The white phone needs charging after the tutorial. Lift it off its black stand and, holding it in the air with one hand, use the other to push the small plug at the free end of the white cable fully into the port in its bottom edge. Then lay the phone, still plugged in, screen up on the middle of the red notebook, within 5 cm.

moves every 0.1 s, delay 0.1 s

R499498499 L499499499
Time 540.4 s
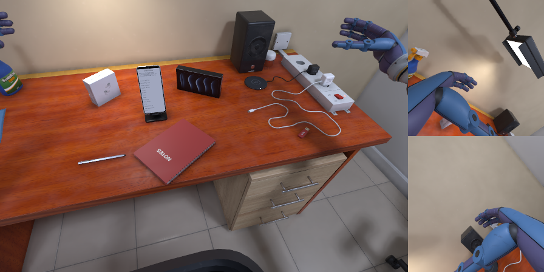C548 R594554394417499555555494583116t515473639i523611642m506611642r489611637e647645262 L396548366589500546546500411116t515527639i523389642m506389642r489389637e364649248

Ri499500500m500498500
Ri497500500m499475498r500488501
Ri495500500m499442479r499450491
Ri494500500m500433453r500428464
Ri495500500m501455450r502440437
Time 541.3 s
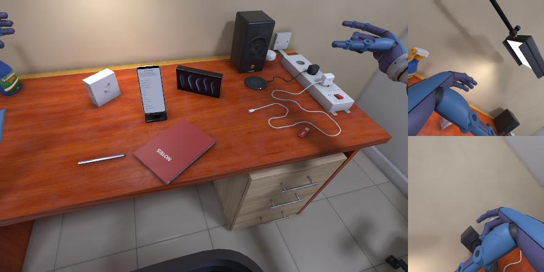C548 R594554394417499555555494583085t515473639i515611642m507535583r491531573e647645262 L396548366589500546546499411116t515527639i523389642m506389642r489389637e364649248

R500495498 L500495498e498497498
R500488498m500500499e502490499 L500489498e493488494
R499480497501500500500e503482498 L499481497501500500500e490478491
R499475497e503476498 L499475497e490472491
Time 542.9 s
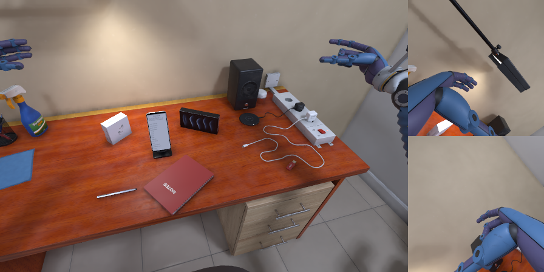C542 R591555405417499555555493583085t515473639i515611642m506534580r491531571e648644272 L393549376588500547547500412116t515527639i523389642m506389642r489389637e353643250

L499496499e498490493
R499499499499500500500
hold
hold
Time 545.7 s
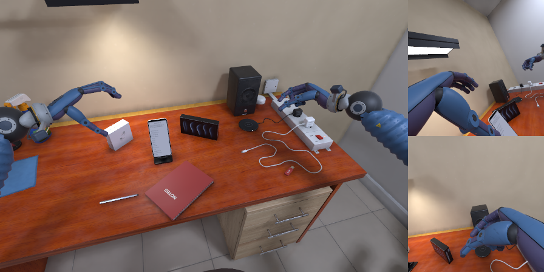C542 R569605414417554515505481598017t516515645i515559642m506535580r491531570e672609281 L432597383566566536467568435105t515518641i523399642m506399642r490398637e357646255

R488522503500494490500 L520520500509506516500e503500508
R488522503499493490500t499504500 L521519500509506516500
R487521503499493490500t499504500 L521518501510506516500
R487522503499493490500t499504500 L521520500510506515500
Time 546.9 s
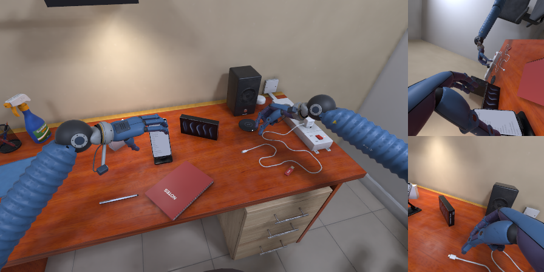C541 R560637418446584492471490595011t516521645i516558642m506535580r491532570e666610301 L460624387525579556413543478105t515518641i523399642m506398642r490398637e363644265

R495517500500495493500t499504500i500498499m501499499r500500499 L508523504510506515500
R497514500500496493500t499504500i500499500m501499497r500500498 L504523505509506515500
R498513499500496494500m500500496r500500496 L501521505508506514500
R498509499500497496500i500499500m500500496r500500496 L500518505508505512500e501500503
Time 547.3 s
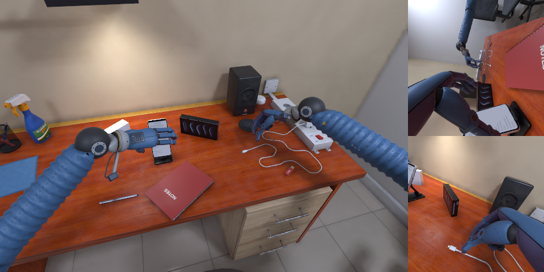C541 R559646418455589488463494593007t517524645i516557641m506535578r491532568e663612304 L463635389512575565403524491105t515518641i523399642m506398642r490398637e363642266

R498508499500497496500t498499499i499503501m500499502r500500503 L499515504506504510500e502501502
R499505499m500500503 L499511502504503507500
R499502500500499498500r500500504 L499506501503502504500
Ri500501500m500499502
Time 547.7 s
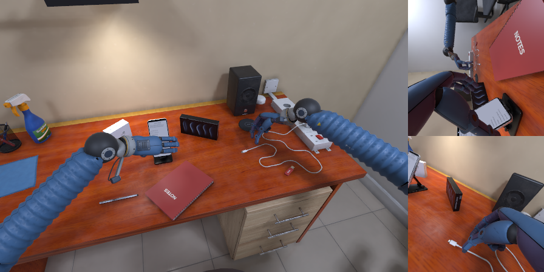C541 R559649418460590486459496591009t516524644i515559642m506536579r491532569e663612305 L462640391507571570401512497105t515518641i523399642m506399642r490398637e363642267

Rt499499499 L499499499500500501500
hold
hold
R500498498m500499501
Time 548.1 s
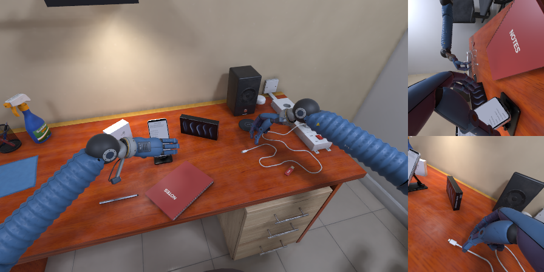C541 R559650418461591486459496591008t517525644i515560642m506535580r491532570e662612306 L462641392506571571401510498105t515518641i523399642m506399642r490398637e363642267

hold
Rm500499501
L499497498
Rm500499501
hold
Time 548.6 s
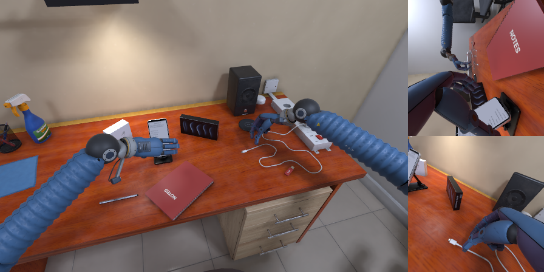C541 R559650418461591486459496591007t517525644i515560642m506535580r491532570e662612305 L462641392506571571401510498105t515518641i523399642m506398642r490398637e362642267

hold
R497500499 L499500503t500499500i500501500r500501500
R495502498m500500501 L499502508501500500500t500494501i500504500m500502500
R491505496 L499506515t500499500i500501500
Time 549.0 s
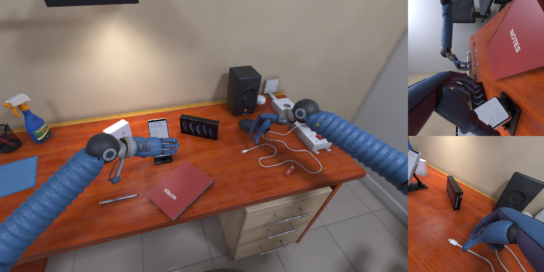C541 R558650418461591486459496591007t517525644i515560642m506535581r491532570e662613305 L462641393506570571401510498104t515517642i523399642m506399642r490399637e363642267

R488507494 L498510520m500501500
R486510493500501500500e491514500 L497510521
R485512493t499497498 L497509519
R487512494 L497507516
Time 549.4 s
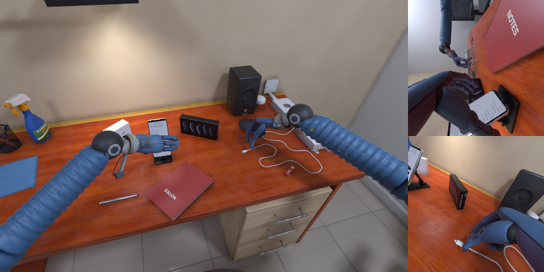C541 R553656415460591486460497592007t517526644i515560642m506535581r491532570e659617305 L461646402506570571401510498102t515517641i523400642m506400642r490399637e366642272

R491510495m500499501 L496506513
R494508496 L496505511
R496507497 L497504510t500499500i500502500m500502500r500502500
R498504499 L498502507t500495500i500505500m500505500r500505500
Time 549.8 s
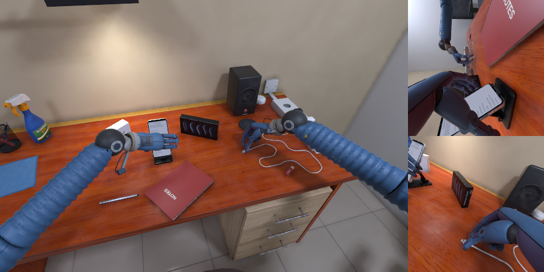C541 R550660414460591486460497592005t517528644i515560642m506535581r491532570e658619305 L460649407506570571401510498102t515517641i523400642m506400642r490399637e367641274

R500501499 L499501504t500495502i500509500m500509500r500508500
R500499499 L499499501t500490500i500510500m500510500r500510500
L499498500t500491500i500511500m500511500r500511500
Lt500493499i500510500m500510500r500511500
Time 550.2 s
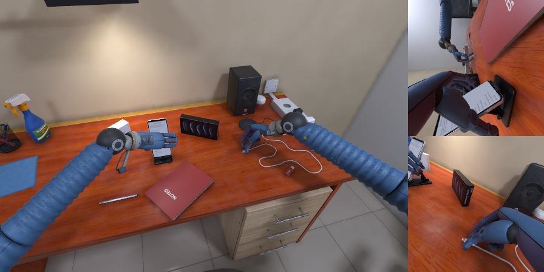C541 R550661414460591486460497592005t517528644i515560642m506535581r491532570e658620304 L460650409506570571401510498082t515508643i523411642m506411642r490410637e368641275

Lt499495500i500499500m500505500r500505500
Lt500494498i500497500m500505500r500505500
Lt501492504i499509500m500501500r500501500
Lt502480507i499523498m500508498
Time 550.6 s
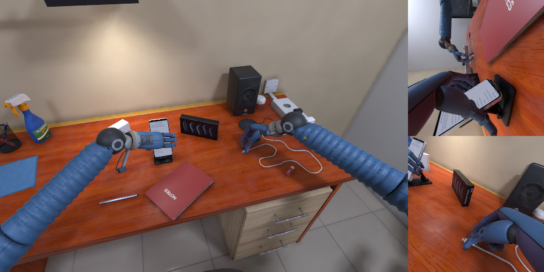C541 R550661414460591486460497592005t517528644i515560642m506535581r491532570e658620305 L460650409506570571401510498082t514509642i523408642m506416643r489415638e368641275

Lt502465505i498530496m500512497r500505499
Lt502465501i498527495m500510497r500505499
R499496498 Lt502466502i498527495r500505499
Li498529495m500508498
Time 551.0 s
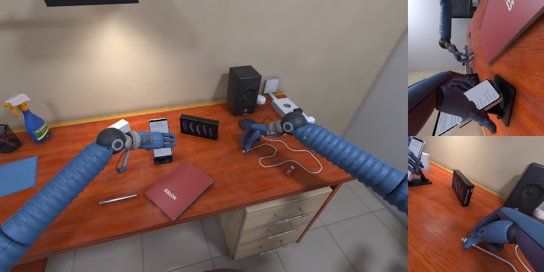C541 R550661414460591486460497592005t517528644i515560642m506535581r491532570e658620304 L460650409506570571401510498074t514505644i523411642m506421641r489418637e368641275

Lr500505500
Lt502469502i499531494m500509498r500506500
hold
hold
hold
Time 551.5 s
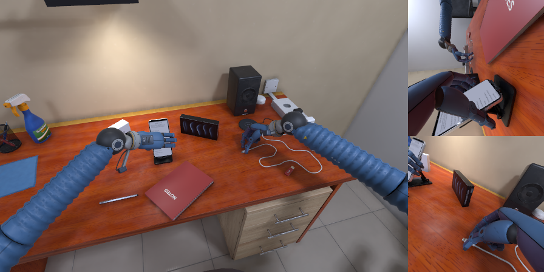C541 R550661414460591486460497592005t517528644i515560642m506535581r491532570e658620304 L460650409506570571401510498068t515500646i523412642m506422641r489420637e368641275

R499500499
R499502499
R500503499499500500500
R500502499
R499498499500500500500t498493498
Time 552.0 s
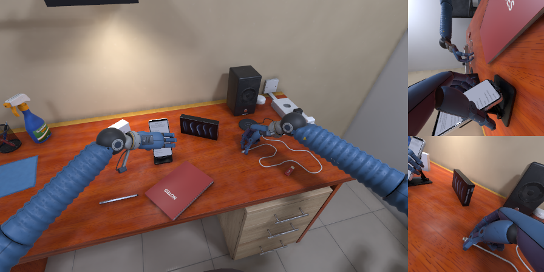C541 R550662414460591485460497592005t517528644i515560642m506535581r491532570e657620305 L460650409506570571401511498069t515500646i523412642m506422641r489420637e368641275

Rt497493499 L499498499500500500500
Rt497492499
Rt497491498
R500498498t497492498
Rt497492498
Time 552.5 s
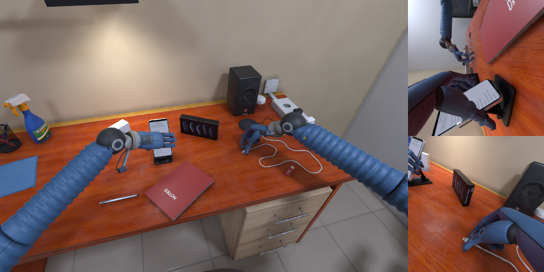C541 R550662414460591485460497592007t516525644i515560642m506535582r491532570e657620305 L460650409506570571401511497068t515500646i523412642m506422641r489420637e368641275

R500499499t496492498
R500501499t496492498
R500503499t496492498
R500505499
R499507498t497497498i500499500
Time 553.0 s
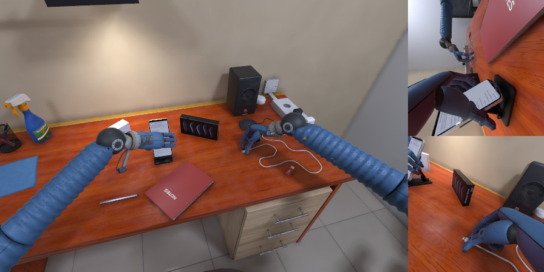C542 R547663415460591485460497591009t516524644i515560642m506535582r491532570e654621306 L456651410505570571401511497068t515500646i524412642m506422641r489420637e365642275

R499508498t498504498i500496500 Lt503470501i497531494m500507499r501505499
Rt499505499
Rt498505499
Rt498505499i500496500 L500499499
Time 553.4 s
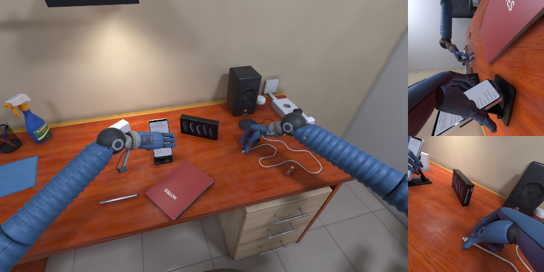C542 R547663416460590486460497591004t517528644i516559642m506535582r491532570e654621306 L456651410505570571401510497073t515504644i523411642m506422642r490420637e365642276

Rm500500499
Rt497505499i499496500 Lt502466504i498530495m500506499r500504500
Rt497505499i499496500
Rt497505499
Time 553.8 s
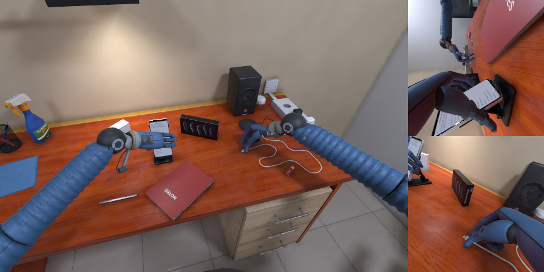C542 R547663416460590486460496591000t517532644i515558642m506535581r491532570e655622306 L456651410505570571401510497069t515501646i522411642m505422642r489420637e365642276

Rt498505499i500496500 Li498531495m501507499r500506499
Rt498505500i500496499
Rt499520498i502482493m501499497r500500497
Rt501536492i504469484m501500496r500500496
Rt501541490i504467482m500500496
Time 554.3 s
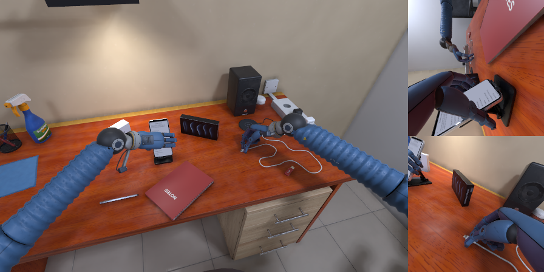C542 R547663415460590486460496591000t517536644i516555641m507535580r491532569e655621306 L456651410505570571401510497068t515500646i522412642m506422642r489420637e365642276

Rt501537492i504472486m500500496r500501496
Rt501538491i504472485m500500496
Rt501539491i504471485m500500496r500501496
Rt502540490i505470484m500500496r500501497 Lt501471501i498531494
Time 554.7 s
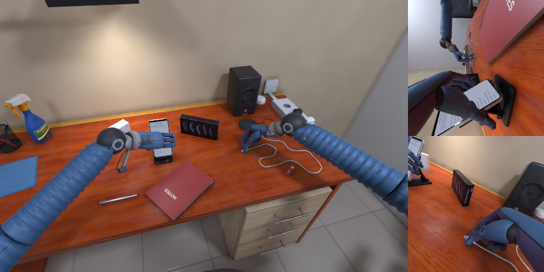C542 R547663416460590486460496591000t517537644i515554640m506536578r491533564e655622306 L456651410505570571401511497068t515500646i522412642m506422642r489420637e365642276

Rt502541490i505469483r500501497
Rt502542489i505468482m500500496r500501497
L499498499t501468503i499531495m500505499r501504500
R499506498m500500496r500501498 L499496500
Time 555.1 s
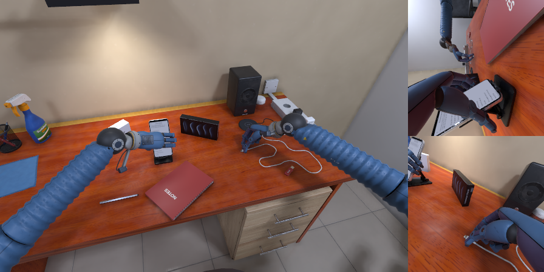C542 R547663416460590486460496591000t517537644i515554640m506536576r491534560e655621306 L456651410505570571401511497073t515504645i522411642m506422642r489420637e365642276

R499504498 L499493501
R499501498 L499490503
R499497497m500500496r500501499 L499487502
R498493497 L499483500
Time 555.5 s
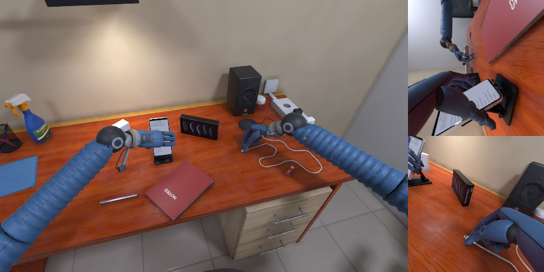C542 R547662415460591486460496591000t517537644i515554640m506536575r491535558e655621306 L456649411505570571401510497068t515500646i524412642m506422642r490420638e365642277

R497489496500500500500t502538490i505466480 L500479496
R495488494501500500500t502532492m501500496 L501476491m500506498r500506499
R494489492t501523495i504471484r500501499 L501477487500498498500
R492491490502500500500t501514498i503477489r500501498 L500480486499495495500
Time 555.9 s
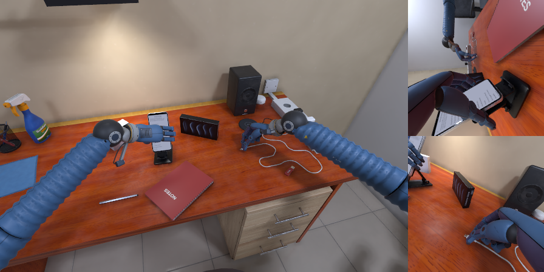C541 R549658412460591486460496592000t516542643i515556642m506536573r491536558e659619304 L460640408506570571401511497068t515500646i524412642m506422642r490420637e366638277

R490492488502500501500t500511499i502481491m500500496r500501499 L499486487498492493500
R488494485502500501500 L498490488497488491500
R488495485502500500500r500499501 L498495489496486489500
R488496485502500500500 L498495489497486489500
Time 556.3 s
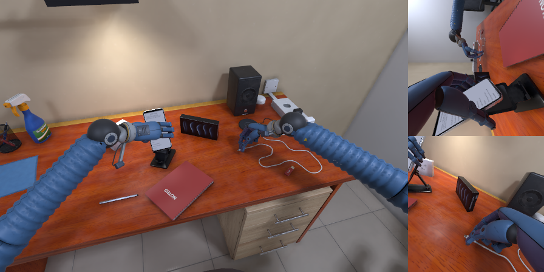C541 R545656408459591489460493591000t516539644i516555642m506536571r491537556e660619302 L459635403504572569404521483067t515499646i524412642m506424641r490420637e368644272

R488495485503500501500 L497496489497486489500t502472502m500504500
R488495484503500501500 L497496489496486489500
R488495484502500501500e497508494 L498495489496486489500
R487495484502500501500 L498495489497485489500
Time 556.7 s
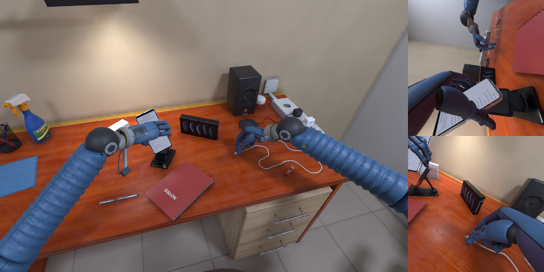C541 R540654402459591492460489591000t516539644i515555642m506536571r491536557e660621300 L458634399502576565414535462068t515500646i524412642m506423642r490421637e376653265

R487495485502500500500 L497495489497485489500e532527483
R487495485503500500500 L497496489497485489500
R488496485 L497496489497486489500
R488496484502500501500 L497496489496486489500
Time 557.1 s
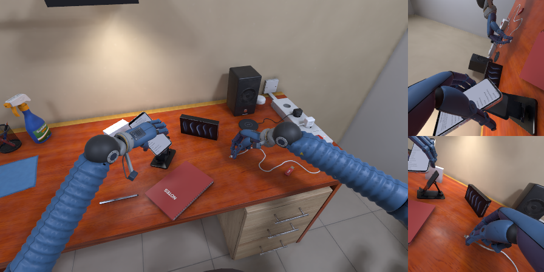C541 R535653397458591495461487591000t516539644i515555642m506536571r491536557e659623298 L457633395502579562429545445068t515501646i524412642m506423642r490421637e386661260

R488497485503500501500 L497495489496485489500
R487498485 L497495489496485489500
R487498484502500500500 L497495488497486490500
R487499484503500501500 L497496489497486490500e534514490
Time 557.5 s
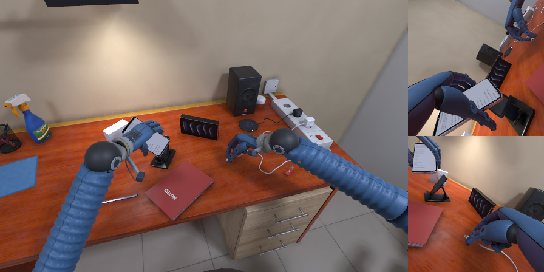C541 R529653390457590498461483590000t516539644i515555642m506536571r491536557e658627295 L456632390503582557454552428068t515501646i524412642m506423642r490421637e404671253

R488500484503500501500 L497496489496485489500e524510493
R488500484502500500500t501514498m501500496 L497495489496485489500t502471502i497530494e514505495
R487499485502500500500 L497494489497485490500e508503496
R487500485503500501500 L497496489496486490500e507502497
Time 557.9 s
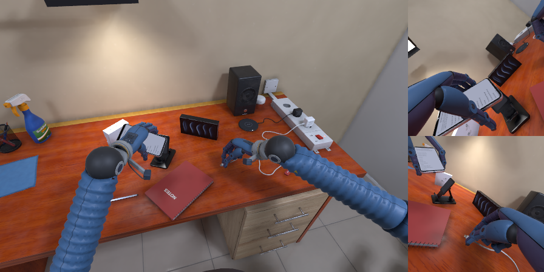C541 R524653384456590502461479590000t517539644i515555642m506536571r491536557e655631292 L455631386505584553479553418068t515501646i523412642m506423642r490421637e411674250

R488501484 L497496489496486489500e506503498
R488499484503500500500 L497495489496486489500e505502499
R487500484503500500500 L497495489496486489500e504501500
R488500485 L497495489496486489500e502500501
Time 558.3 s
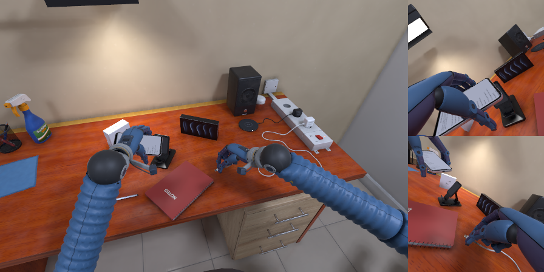C541 R519654378456590506461475589000t517539644i515555642m507535570r491536557e653637288 L454630382509586550505549413068t515501646i523412642m506424642r490421637e413675249

R489499486502500501500 L497496489496486490500e500500503
R491499489 L496496490497486490500e498499504
R493499491502500500500 L497495491497488491500e496498505
R495499493 L498496493498492494500e495497505
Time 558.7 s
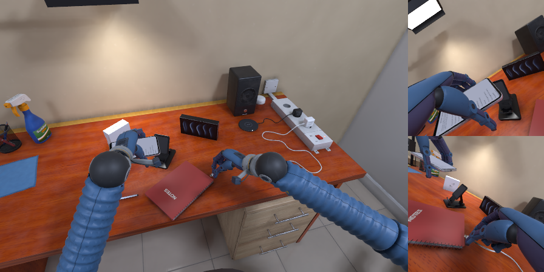C541 R516654374455589508462473588000t517539644i515555642m507535570r491536557e651640286 L453629378512587548528543414068t515501646i523412642m506424642r490421637e413675249

R496499495 L499497495498496497500e496498503
L499498497499498499500e498499502
hold
hold
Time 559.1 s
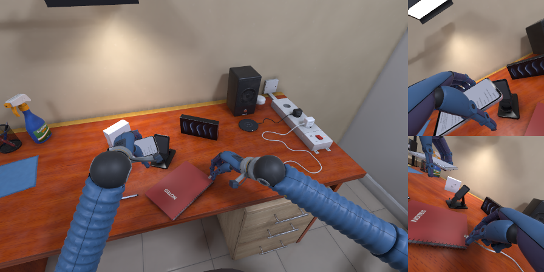C542 R511655373455589508461472588000t517539644i515555642m507535570r491536557e647642286 L449630376513587547538539416068t515501646i523412642m506424642r490421637e408675250

hold
R500501500501498499500 L499498499
R500505500502496499500 Lt501472502i498530495m500503500r500504500
R499508500503496498500i502481491
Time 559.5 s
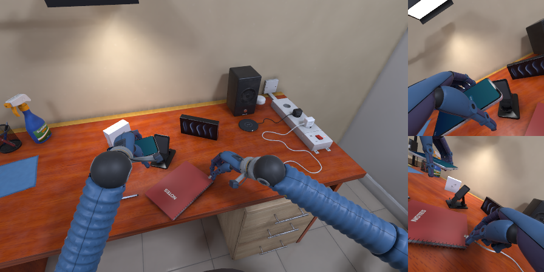C541 R514655373456589509460472587000t517539644i515555642m507535570r491536557e651640286 L453629376513587547538539416068t515501646i523412642m506424642r490421637e411674250

R499508499503497498500
R499506499502498499500
R500503499t500511499i502486494
Rt500504500i501495498m500500499
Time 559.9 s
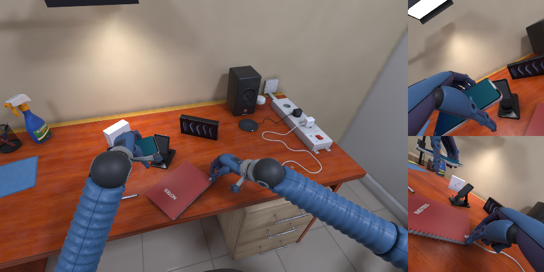C541 R514659373457590510456470584000t517539644i514555642m507535570r491536557e651639285 L453629376513587547538539416070t515502645i523412642m506423642r489421638e411674250

R499500499t500499500i501500500m500500499
Ri501501500m500500499
Rt500498500i500501500m500500499
hold
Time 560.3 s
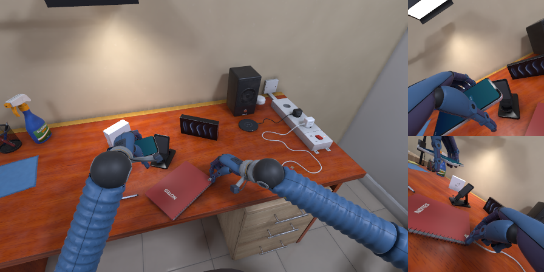C541 R514659373457590510456470584000t517539643i515556642m506535570r491536557e651640286 L453629376513587547538539416070t515502645i523412642m506423642r489421638e411674250

Rt499495501i499503500
Rt498487501i499507500m500500502r500498504
R499500499t497478501i500512500r500496507
Rt497475500i501507500m500500503r500497510
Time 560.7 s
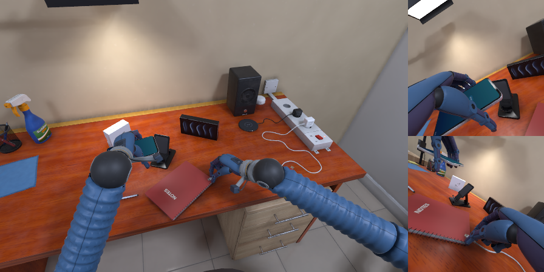C541 R514659373457590510456469584000t518537644i514562642m506535572r491534559e651640286 L453629376513587547538539416070t515502645i523412642m506423642r489421638e411674250

Rt496474499i501502500m500500503
Rt495475498i500497500r500500505
Rt497494499i500497500m501500503r500500503
Rt499505500i500497500m501500503
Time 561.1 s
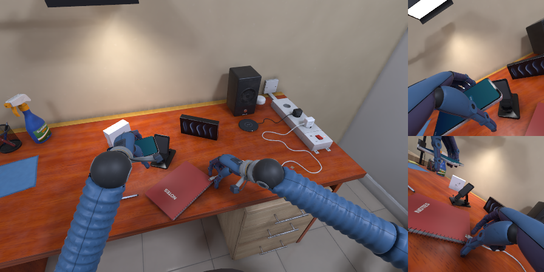C542 R511660373457590509455470584022t515513644i515566642m506534575r491532568e648641286 L449630377513587547538539416070t515502645i523412642m506423642r489421638e408675250

Rt499508500i500497500
Rt499506500i500498500m500500503
Rt499504500m500500503
Rm500500503
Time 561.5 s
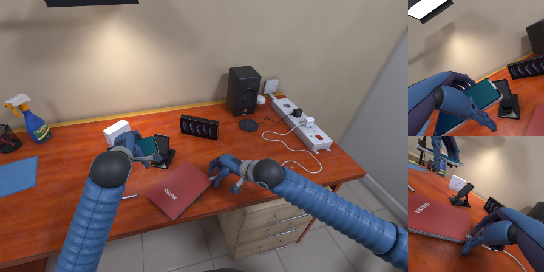C541 R514659373457590510456470584015t516519644i515562642m506535576r491532570e651640285 L453629376513587547538539416070t515502645i523412642m506423642r489421638e411674250

R500499501498499501500
R501500503495497504500
R501502505492494506500e510483514
R501503506490493507500e511480518
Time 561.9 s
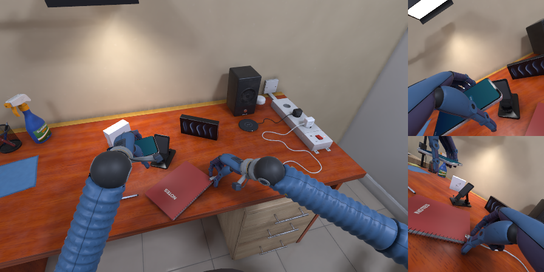C542 R511661374452588501453473584015t516519644i515562642m506536577r491532570e651637290 L449630377513587547538539416070t515502645i523412642m506423642r489421638e408675250

R502502506491494506500e509482515
R502501503495497504500t498501500e506489507
R501501499498499502500t497501500
hold
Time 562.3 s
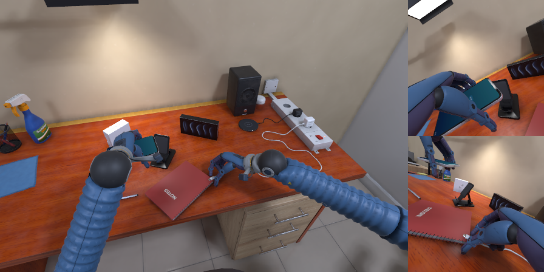C541 R515660375447584491450478584014t517520645i515562642m506536577r491532570e656630292 L453629376513587547538539416070t515502645i523412642m506423642r489421638e411674250

Rt496501500
hold
Rt495500499
Rt496501499i500499500m500498503
Rt498505500i500495500
R499500499
Rt498505500i500495500
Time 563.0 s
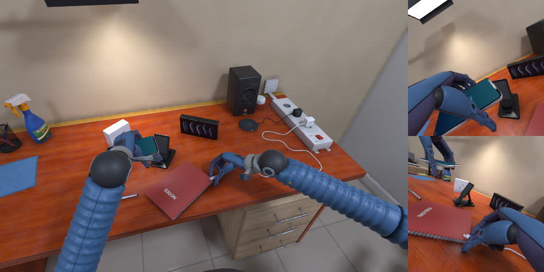C541 R515660375447584491450478584011t517522645i515561642m506535578r491532570e656630293 L453629376513587547538539416070t515502645i523412642m506423642r489421638e411674250

Rt498505500i500494500
Ri500494500
Rt498500500i500493499
Ri501492499
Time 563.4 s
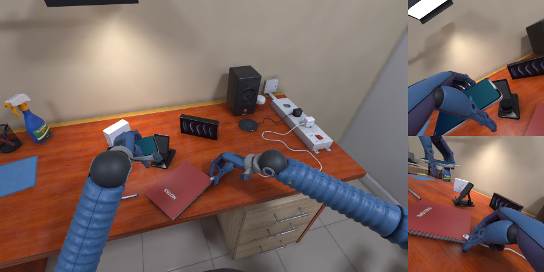C541 R515660375447584491450478584007t517523645i515556643m506534579r491532570e656630293 L453629376513587547538539416070t515502645i523412642m506423642r489421638e411674250

hold
Ri500493499
Ri500494499
Rt498500500i500493499
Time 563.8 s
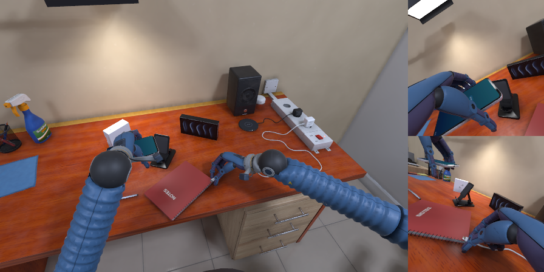C541 R515660375447584491450478584005t517523645i515551643m506534579r491532570e656630293 L453629376513587547538539416070t515502645i523412642m506423642r489421638e411674250

Rt499514500i502487494m501500500r500500499
Rt500530498i505475486m501500497r500500496
Rt501544494i507467478m500500496
Ri507468479m500500496r500501496
